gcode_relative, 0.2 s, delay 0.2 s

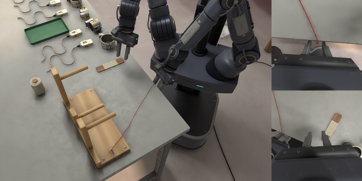R 279 -328 877, 30 -4 -95, -12 -99 0, 32. L 295 -144 734, 37 -28 -88, -61 -80 0, 34. Camera 1002 17 1708, -55 -21 -81, -37 93 1

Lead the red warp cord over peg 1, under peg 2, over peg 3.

G4 P0
